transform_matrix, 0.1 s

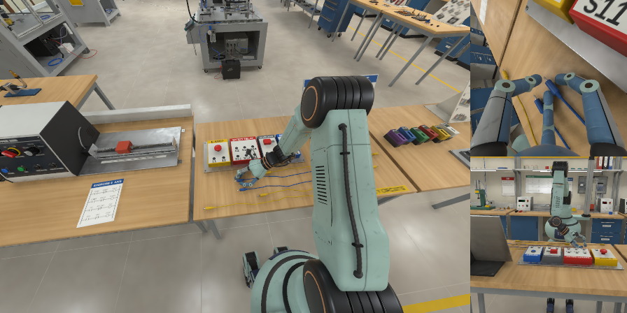R 403 125 20, -3 74 -67, 4 -67 -74, 26, tips 0 -21 146, 19 10 147, -18 10 146. Base. Camera 45 200 715, 58 -8 -81, -14 -99 0
matrix: 0.999 0.036 -0.026 0.403 0.043 -0.672 0.739 0.125 0.009 -0.739 -0.673 0.020; gripper: 0.026; thumb: 0.000 -0.021 0.146; index: 0.019 0.010 0.147; middle: -0.018 0.010 0.146
base: 0.000 0.000 0.000

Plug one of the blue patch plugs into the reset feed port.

matrix: 0.999 0.036 -0.026 0.402 0.044 -0.673 0.739 0.125 0.009 -0.739 -0.674 0.018; thumb: 0.000 -0.020 0.146; index: 0.017 0.010 0.146; middle: -0.017 0.010 0.146
